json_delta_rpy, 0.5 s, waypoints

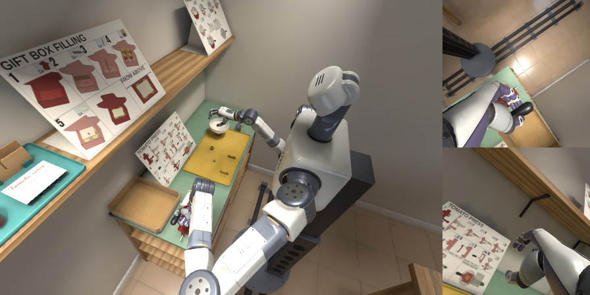R 535 -291 1137, 61 0 -79, 79 -5 61, 51, tips 15 14 124, 23 80 125, 6 80 125, -10 40 66, -21 39 60. L 454 283 1068, 79 15 -60, 61 -7 79, 16, tips 15 -31 124, 24 -62 125, 6 -62 125, -10 -42 56, -22 -42 51. Base. Camera 196 595 1891, 21 -67 -72, -93 -36 6

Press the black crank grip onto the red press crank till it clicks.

{"right": {"position": {"x": -0.2, "y": -0.9, "z": -0.1}, "rotation": {"roll": 0.1, "pitch": 0.0, "yaw": 0.0}, "thumb": {"thumb_x": -0.5, "thumb_y": -0.5, "thumb_z": 0.1}, "index": {"index_x": -0.1, "index_y": 0.5, "index_z": 0.1}, "middle": {"middle_x": 0.1, "middle_y": 0.6, "middle_z": -0.6}, "ring": {"ring_x": -0.1, "ring_y": -0.2, "ring_z": 0.3}, "little": {"little_x": 0.3, "little_y": -0.1, "little_z": 0.1}}, "left": {"position": {"x": -0.3, "y": -0.9, "z": 0.4}, "rotation": {"roll": 0.1, "pitch": -0.1, "yaw": 0.1}, "grip": 0.01, "thumb": {"thumb_x": 1.6, "thumb_y": -16.4, "thumb_z": -5.1}, "index": {"index_x": -1.8, "index_y": 9.2, "index_z": -2.9}, "middle": {"middle_x": -0.9, "middle_y": 6.9, "middle_z": -2.7}, "ring": {"ring_x": -0.2, "ring_y": -0.2, "ring_z": -0.2}, "little": {"little_x": 0.6, "little_y": 0.5, "little_z": 0.8}}, "base": {"forward": -0.2, "left": 82.6, "turn_left": 0.0}}
